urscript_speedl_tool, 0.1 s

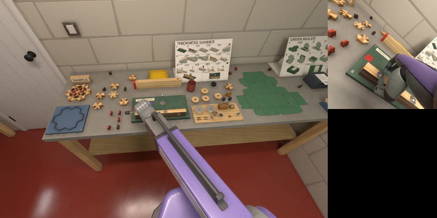R -120 766 547, 0 100 0, -8 0 100, 0, tips 19 32 105, 19 61 104, 7 32 70, -8 28 65, -17 30 57. Base. Camera 829, 0 80 61, 100 0 0

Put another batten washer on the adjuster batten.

speedl(in_tool([0.000, 0.000, 0.000, 0.00, 0.00, 0.00]), a=5)
rq_move(249)
set_thumb([0.001, -0.018, -0.001])
set_index([0.000, 0.000, 0.000])
set_middle([0.000, 0.000, 0.000])
set_ring([0.010, 0.000, -0.004])
set_little([0.000, 0.000, 0.000])
set_base([0.000, 0.000, 0.00])
